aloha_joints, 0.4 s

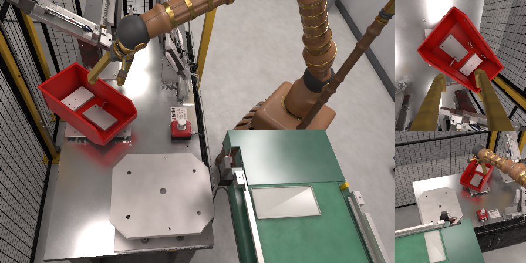R joints -62 30 82 -27 56 110, 601 823 267, 44 3 -90, 52 81 28, 80. Camera -67 1309 1120, 26 -52 -81, -77 -62 14
[-1.075, 0.531, 1.424, -0.469, 0.980, 1.920, 0.57]

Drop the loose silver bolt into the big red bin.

[-1.076, 0.528, 1.423, -0.467, 0.990, 1.918, 0.57]
